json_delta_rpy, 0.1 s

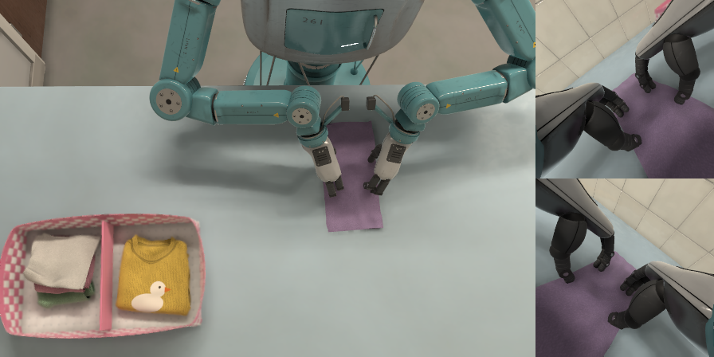R 428 18 797, -1 21 -98, 97 22 4, 48, tips 15 15 124, 21 79 126, 4 78 125. L 424 106 797, 0 -21 -98, -99 13 -3, 49, tips 15 -15 124, 21 -78 125, 4 -78 125. Base. Camera 741 -132 2042, -23 0 -97, -1 100 0

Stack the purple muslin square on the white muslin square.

{"right": {"position": {"x": 0.1, "y": 0.2, "z": -0.8}, "middle": {"middle_x": 1.0, "middle_y": -0.2, "middle_z": -0.3}}, "left": {"position": {"x": -0.1, "y": -0.1, "z": -0.5}, "grip": 0.50}}
